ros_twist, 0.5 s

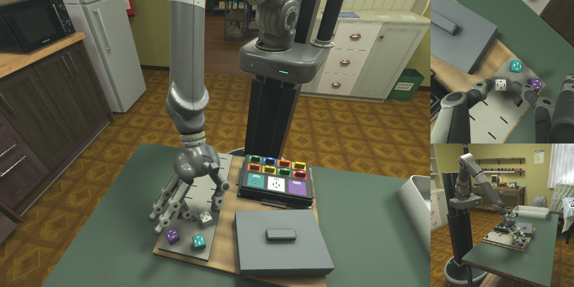R 672 96 83, 33 35 -88, 85 -51 12, 37, tips 0 -31 176, 30 124 158, 0 29 178, -30 125 157. Base. Camera 898 282 580, -61 -41 -68, -54 84 -1

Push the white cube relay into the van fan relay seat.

twist: {linear: {x: -0.001, y: 0.000, z: -0.045}, angular: {x: 0.00, y: 0.00, z: 0.00}}
gripper: {position: 0.038}
thumb: {thumb_x: 0.000, thumb_y: 0.000, thumb_z: 0.000}
index: {index_x: 0.000, index_y: 0.000, index_z: 0.000}
middle: {middle_x: 0.000, middle_y: 0.000, middle_z: 0.000}
ring: {ring_x: 0.000, ring_y: 0.000, ring_z: 0.000}
cmd_vel: {linear: {x: 0.000, y: 0.000}, angular: {z: 0.000}}
